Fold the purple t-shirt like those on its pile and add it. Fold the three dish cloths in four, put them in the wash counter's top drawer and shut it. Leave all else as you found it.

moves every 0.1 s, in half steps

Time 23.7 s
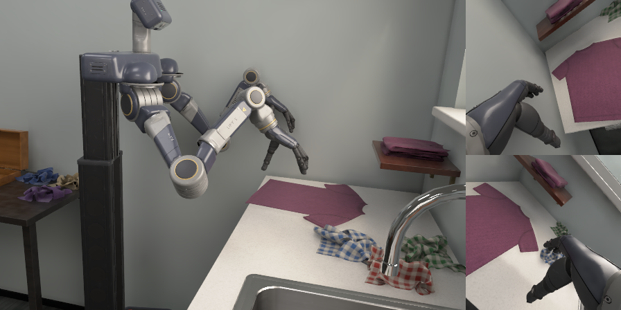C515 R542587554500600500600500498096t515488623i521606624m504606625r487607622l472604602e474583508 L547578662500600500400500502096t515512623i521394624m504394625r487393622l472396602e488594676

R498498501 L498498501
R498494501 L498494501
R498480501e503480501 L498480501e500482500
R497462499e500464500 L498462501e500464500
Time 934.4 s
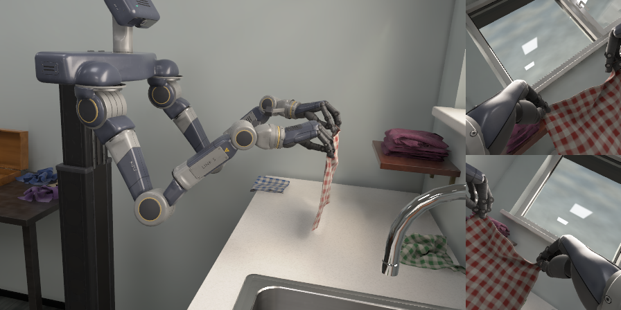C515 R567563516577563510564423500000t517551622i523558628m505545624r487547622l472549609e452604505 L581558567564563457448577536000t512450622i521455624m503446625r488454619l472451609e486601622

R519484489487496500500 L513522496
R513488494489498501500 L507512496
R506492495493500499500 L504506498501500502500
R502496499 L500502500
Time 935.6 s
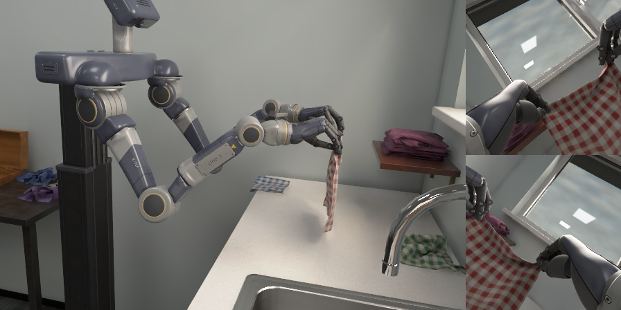C515 R570561515577564508564423507000t517551622i523558628m505545624r487547622l472549609e456600501 L583561566564564457447577536000t512449622i521455624m503446625r488454619l472451609e486601622

hold
hold
hold
hold
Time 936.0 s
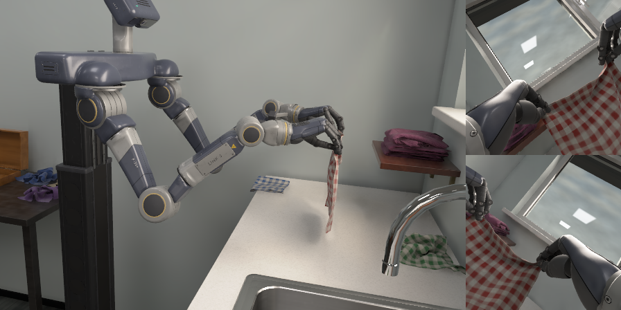C515 R570561515577564508564423507000t517551622i523558628m505545624r487547622l472549609e456600501 L583561566564564457447577536000t512449622i521455624m503446625r488454619l472451609e486601622

hold
hold
hold
hold
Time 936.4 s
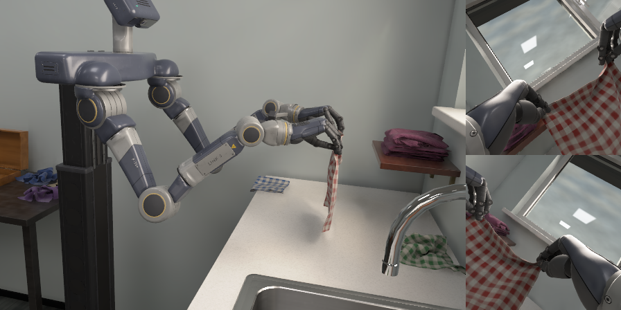C515 R570561515577564508564423507000t517551622i523558628m505545624r487547622l472549609e456600501 L583561566564564457447577536000t512449622i521455624m503446625r488454619l472451609e486601622

hold
hold
hold
hold
hold
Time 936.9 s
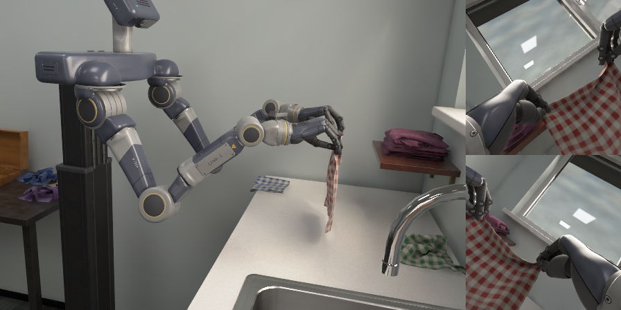C515 R570561515577564508564423507000t517551622i523558628m505545624r487547622l472549609e456600501 L583561566564564457447577536000t512449622i521455624m503446625r488454619l472451609e486601622

hold
hold
hold
hold
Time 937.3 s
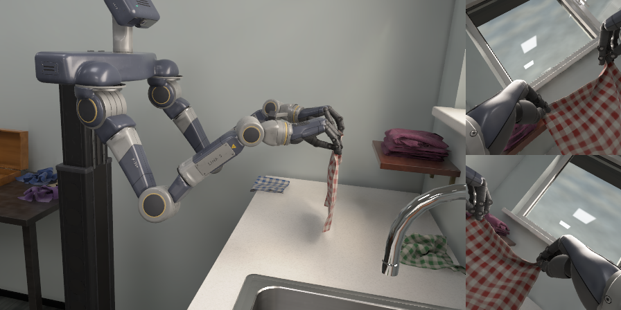C515 R570561515577564508564423507000t517551622i523558628m505545624r487547622l472549609e456600501 L583561566564564457447577536000t512449622i521455624m503446625r488454619l472451609e486601622

hold
hold
hold
hold
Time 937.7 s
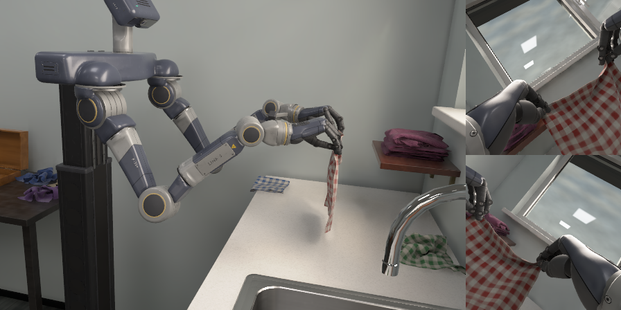C515 R570561515577564508564423507000t517551622i523558628m505545624r487547622l472549609e456600501 L583561566564564457447577536000t512449622i521455624m503446625r488454619l472451609e486601622

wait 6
R496500500 L496502502
R496504500 L496506502
R496510500 L494510501
R494516501 L492514502
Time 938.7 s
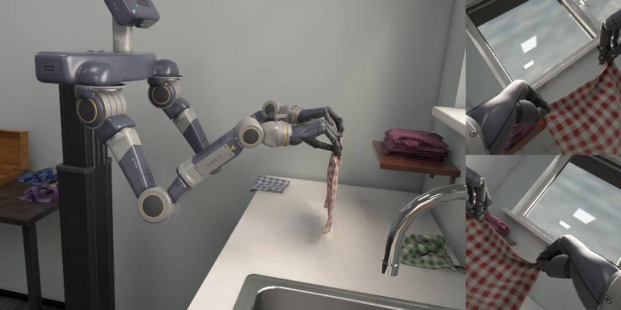C515 R570562515577564508564423507000t517551622i523558628m505545624r487547622l472549609e455601502 L583563566563564457447577536000t512449622i521455624m503446625r488454619l472451609e485602622

R490522503 L490522503
R486526503 L488526503
R482526504 L483526506
R478526506501502502500 L478526509500502500500
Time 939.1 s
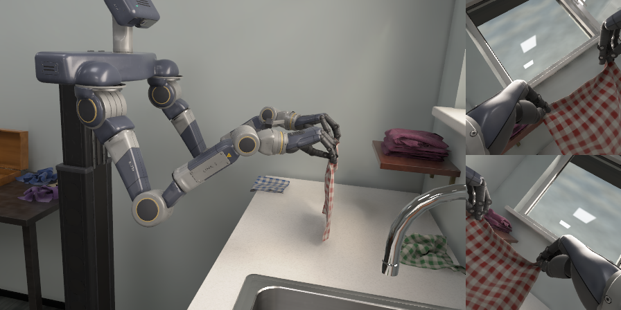C515 R567568515577564508564423507000t517551622i523558628m505545624r487547622l472549609e451604503 L580568567563564457447577536000t512449622i521455624m503446625r488454619l472451609e480605623

R470522508 L470524510
R462520510 L461520512
R456518510 L457518512
R452516510 L452516512
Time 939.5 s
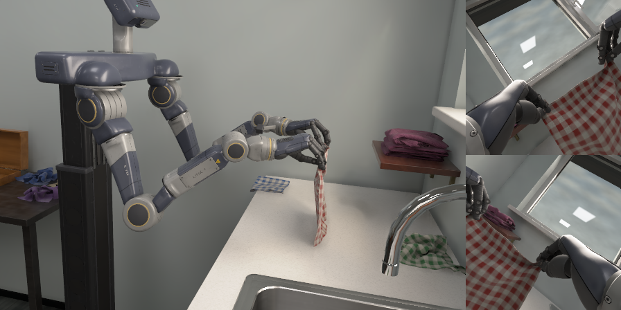C515 R560573517576564507564423506000t517551622i523558628m505545624r487547622l472549609e444609506 L573573569563564457447577537000t512449622i521455624m503446625r488454619l472451609e473610625

R450516511 L450516511
R450516511 L451516513
R452518512 L453518514
R455520513 L455520513
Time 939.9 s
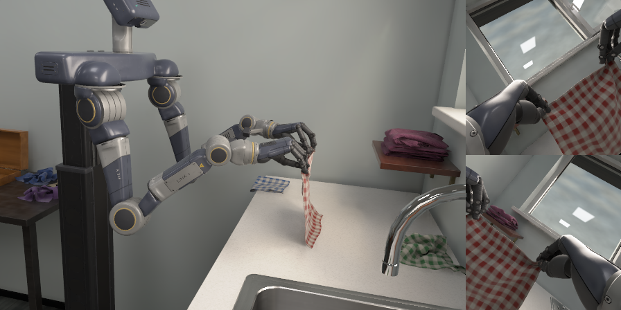C515 R549577519576564507564423506000t517551622i523558628m505545624r487547622l472549609e434614510 L563577572563564457447577537000t512449622i521455624m503446625r488454619l472451609e462614626

R459522511i496471486 L458522509
R459524511 L458524509
R459526511 L459526511
R461526510 L461526512
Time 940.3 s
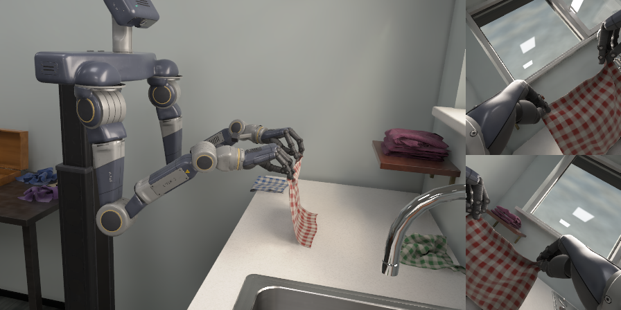C515 R540582522576564507564423506000t517552622i523559628m505545624r487547622l472549609e423617516 L554583574563564457447577537000t512449622i521455624m503446625r488454619l472451609e451617627

R461528510 L461528510
R461530510 L461528510
R462528510 L462530510
R462528510 L462530510
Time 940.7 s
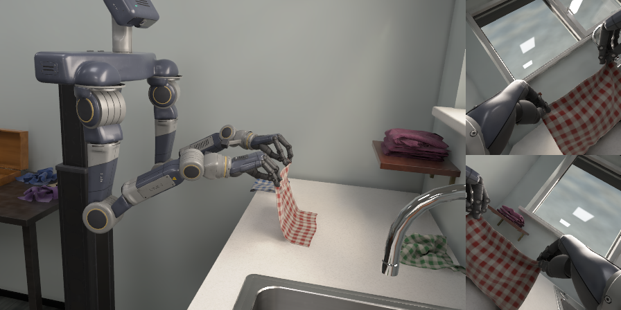C515 R532589524576564507564423506000t517552622i522558627m505545624r487547622l472549609e412618523 L546589576563564457447577537000t512449622i521455624m503446625r488454619l472451609e438618627

R462528510 L463528511
R462530510 L463528511
R462530510499498503500 L462530510501500502500
R462532510 L462530510
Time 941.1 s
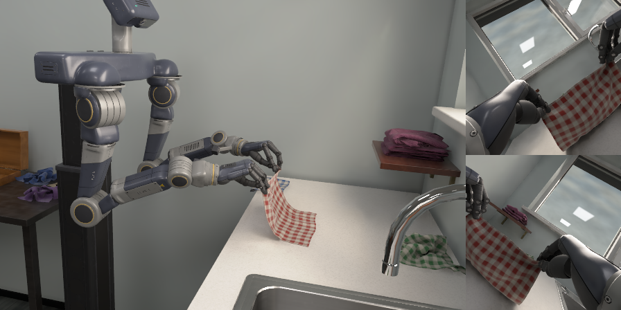C515 R524595526576565507565424506000t517552622i522558627m505545624r487547622l472549609e401617530 L538596579563565457447576537000t512449622i521455624m503446625r488454619l472451609e425617627

R465530510499500503500 L464530509502500504500
R464530509500500504500 L464532509502500504500
R464532509500500504500 L464532509502500504500
R464532509500500504500e458482527 L467532510
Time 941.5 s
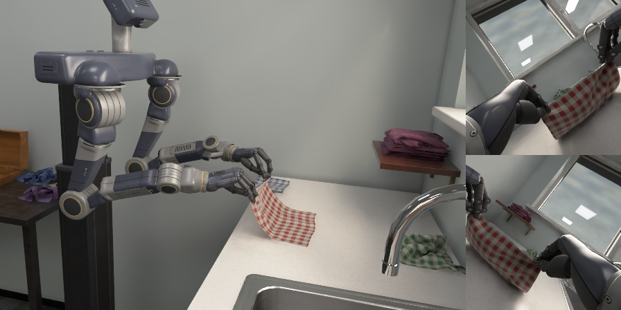C515 R517602528574567507567426506000t517552622i522558627m505545624r487547622l472549609e391614536 L530603580561567458445575538000t512449622i521455624m503446625r488454619l472451609e414614627

R467530510e460482524 L469530509502500504500
R470528508499500503500 L468530507
R473526509 L472526507503500501500
R477522507499500503500 L478522506503500501500
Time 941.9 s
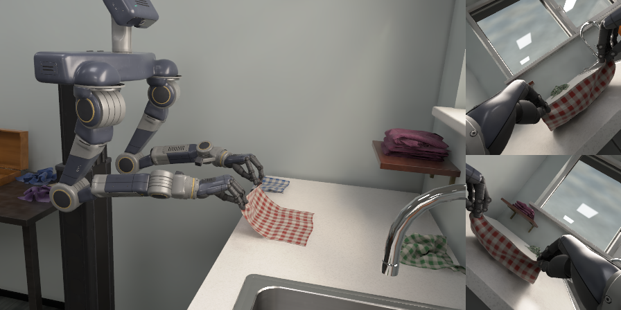C515 R510609529573568507568427507000t517552622i522558627m505545624r487547622l472549609e383610540 L524609582560568459444573539000t512449622i521455624m503446625r488454619l472451609e406610629

R482518504 L482518504501500502500
R486514503 L486514503501500502500
R490508503501500502500 L490508503
R494504501 L494504501
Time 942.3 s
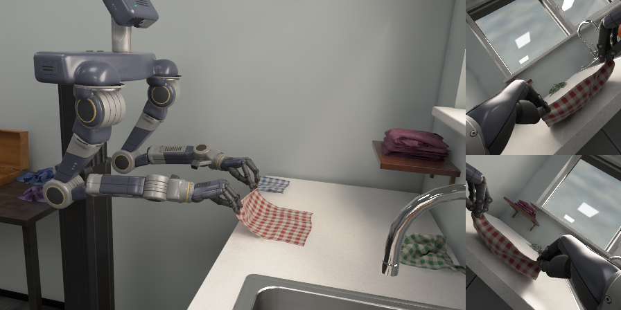C515 R507612530572569507569428507000t517552622i522558627m505545624r487547622l472549609e379608540 L521612583560569459443572539000t512449622i521455624m503446625r488454619l472451609e402609629

R497502499 L496502500
hold
hold
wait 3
L500498500
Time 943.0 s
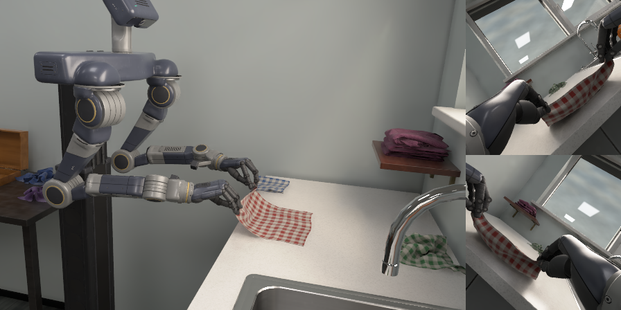C515 R507613530571570507569428506000t517552622i522558627m505545624r487547622l472549609e379608540 L520613583560569459443572539000t512449622i521455624m503446625r488454619l472451609e402608630

hold
hold
hold
R498496501 L500498500501500502500
R501494502500500504500 L503496501500500504500
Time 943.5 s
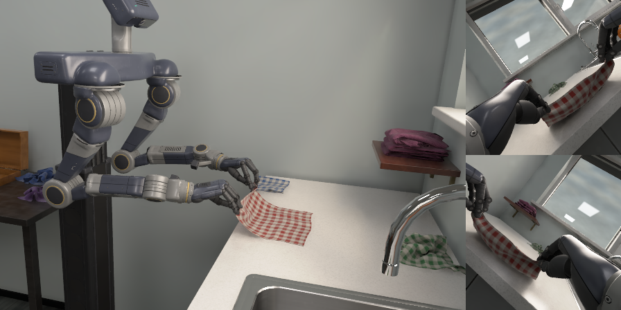C515 R507612530571570507569428506000t517552622i522558627m505545624r487547622l472549609e379608540 L520613583559570459443572539000t512449622i521455624m503446625r488454619l472451609e402609629

R504492500502498508500 L504490498502500508500
R508488498503500510500 L505486497503500512500
R512486497504500513500 L510484497503500514500
R515482495507500519500 L514484497503500519500i497519489
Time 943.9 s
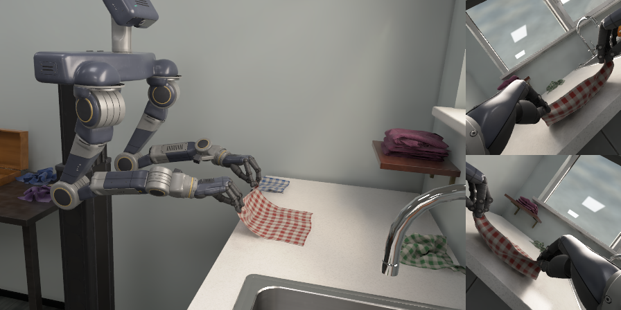C515 R509610530566575509575434505000t517552622i522558627m505545624r487547622l472549609e384610542 L522610582553575460437566541000t512449621i521455624m503445625r488454619l472451609e407611627

R520480495507500523500 L520480495504500522500
R523482493507500523500 L523480493506500526500
R525484492508500525500 L526484494506500526500
R525486492508500525500 L526486494506500526500
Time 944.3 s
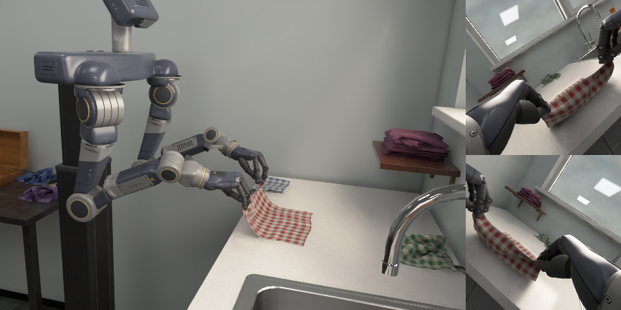C515 R513607529551585513585448502000t517552622i522558627m505545624r487547622l472549609e400616533 L527607581539585464426552543000t512449621i521455624m503445625r488454619l472451609e424617627

R527488491508500525500 L528488493506500526500m502511495
R530490492508500525500 L530490492506498526500
R530490492508500525500 L531492491506498526500
R531494491508500525500 L531494491506500526500i497519490
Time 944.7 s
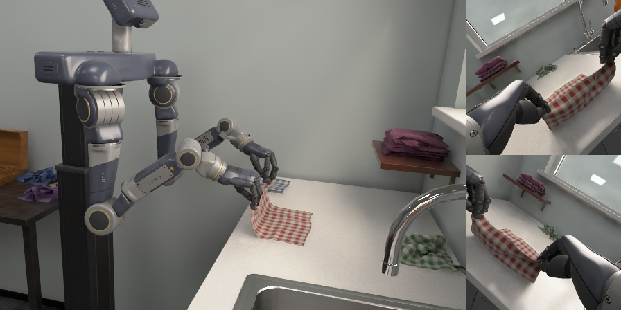C515 R519605527534592518594465499000t517552622i522559627m505545624r487547622l472549609e418617516 L533606580521592468417534544000t513449621i521455624m504445625r488454619l472451609e446618628

R534498492508500525500 L535496490506500526500
R538500490506500526500 L539498490506500526500
R543502488506500526500e577464444 L544502490506500526500e589470503
R547504486506500526500 L548506488505500524500
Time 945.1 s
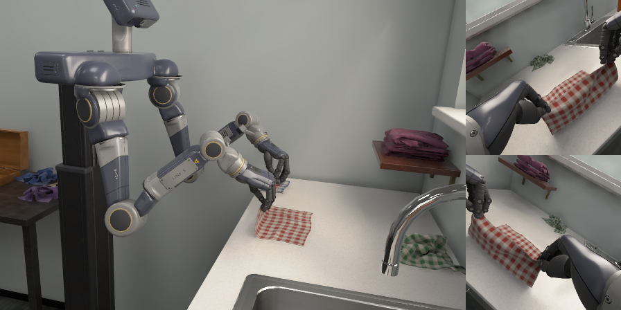C515 R527606525515596523599485498000t517552622i522559627m505545624r487547622l472549609e436611504 L541606577502596472412515545000t513449621i521454624m504445626r488454619l472451609e466613629

R547506486506500526500 L549508487507500523500
R546508489507500523500 L549508487508500525500
R544510490507500523500 L548510488506500526500
R539512490508502525500 L545512487505500524500
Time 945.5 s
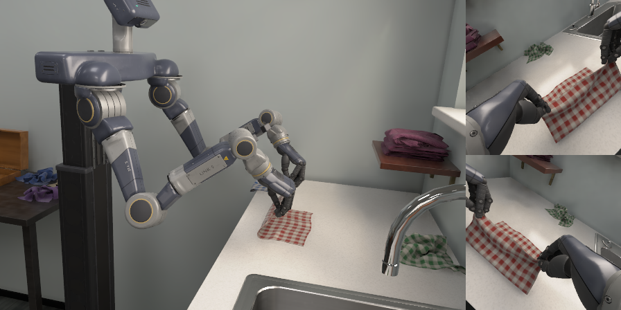C515 R537608522496596528600504498000t517552622i522559627m505545624r487547622l472549609e450602497 L552608575483596477411495545000t512449621i521455624m504444626r488454619l472451609e482604627

R535514490506502526500 L541516489507500523500
R531520491505500524500 L538520490507500523500
R530526492505500524500 L536526491506500526500
R528532493507500523500 L534530492506500526500
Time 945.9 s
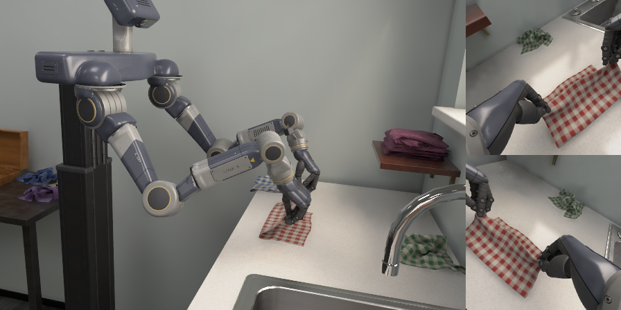C515 R544613520478592532597524498000t517552622i522559628m505545624r487547622l472549609e461593496 L560613573464592482414475545000t512448621i521455624m504444626r488454619l472451609e493594623

R524532495506500522500 L530534492506500522500
R520532495505500520500 L525534492504498518500
R515528495503500516500 L520528495505498515500
R509522496502500513500 L513520498503500512500
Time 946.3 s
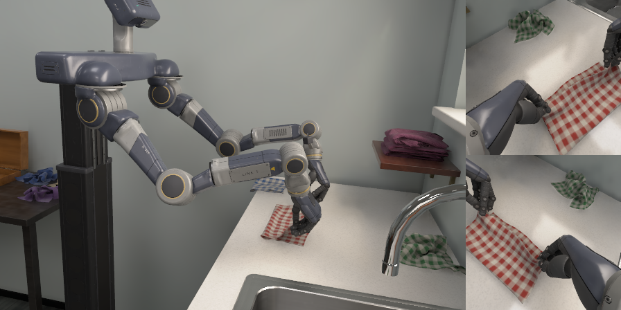C515 R549620519463586536592539500000t517552622i522559628m505545624r487547622l472549609e468586498 L566620571450585485419460544000t512449621i521455624m504444626r488454619l472451609e501584619

R504514498502500508500 L506514499504500507500
R500506500 L502508499502500504500
R498502501 L500502500
R498500501500502500500
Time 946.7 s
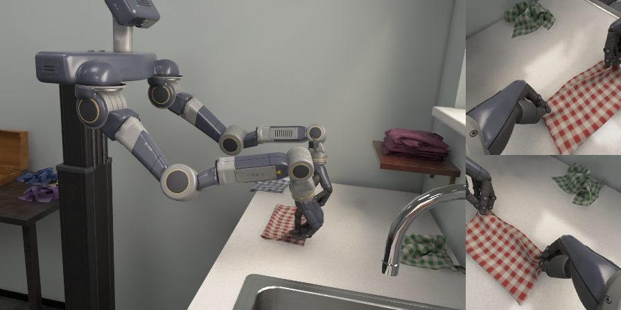C515 R550622519460584537590543500000t517552622i522559628m505545624r487547622l472549609e470584499 L567622571447584487421457543000t512448621i521455624m504444626r488454619l472451609e503581617

hold
hold
R500504500499500503500 L500504500501498502500
R504508498500500504500 L502510499502498504500
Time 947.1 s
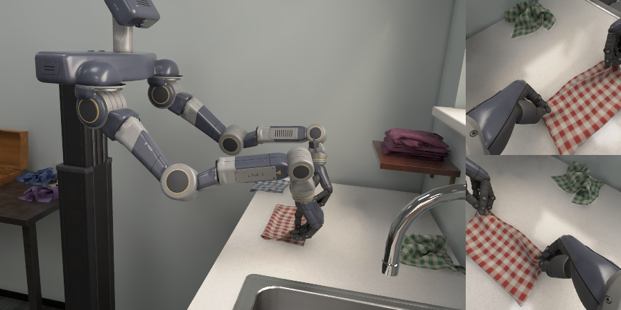C515 R550622519460584537590544499000t517552622i522559628m505545624r487547622l472549609e470584499 L568622571447583487421456543000t512448621i521455624m504444626r488454619l472451609e503580617

R505510497502500504500 L504512500502500504500
R504510498502500504500 L503510501502500504500
R499506498 L500506500
R497500499
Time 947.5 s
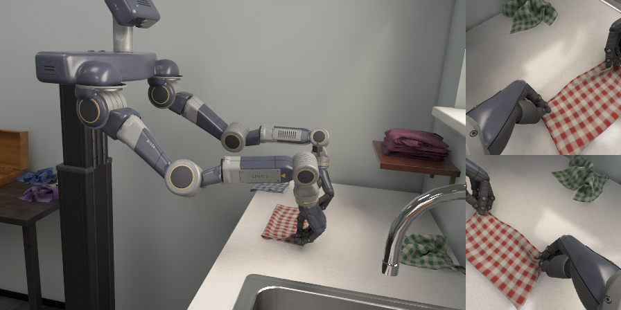C515 R551624518457582538589546500000t517552622i522559628m505545624r487547622l472549609e472581500 L569625571444582487422454542000t512448621i521455624m504444626r488454619l472451609e504577616

R497498499500500500500
hold
hold
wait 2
L494498501
